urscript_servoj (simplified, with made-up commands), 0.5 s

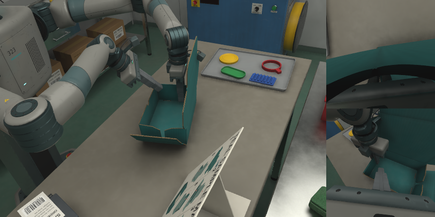R joints 94 27 -89 120 -119 71 -101, 618 25 972, 51 36 -78, 38 -91 -18, 0. L joints 96 22 -100 82 96 -83 60, 684 101 871, 0 0 -100, 3 -100 0, 8. Torso joints 623. Base. Camera 910 -790 1580, -25 73 -64, 96 25 -10
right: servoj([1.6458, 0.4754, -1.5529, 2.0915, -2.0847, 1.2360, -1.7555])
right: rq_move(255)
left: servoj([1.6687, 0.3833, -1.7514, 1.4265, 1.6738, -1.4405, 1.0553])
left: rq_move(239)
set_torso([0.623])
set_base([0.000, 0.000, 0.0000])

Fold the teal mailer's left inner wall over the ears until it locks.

right: servoj([1.6265, 0.4235, -1.6252, 2.0244, -2.1281, 0.9570, -2.2307])
left: servoj([1.6636, 0.3816, -1.7523, 1.4225, 1.6733, -1.4371, 1.0522])
left: rq_move(255)
